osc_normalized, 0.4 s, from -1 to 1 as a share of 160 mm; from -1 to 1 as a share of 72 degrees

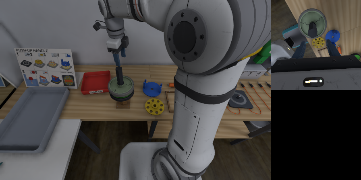R 482 218 386, 3 -5 -100, 95 -31 5, 60. Base. Camera -1 149 742, 63 0 -78, -1 -100 0

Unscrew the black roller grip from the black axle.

[0.039, 0.132, -0.040, 0.028, 0.013, -0.148, -0.10, 0.000, 0.000, 0.000]
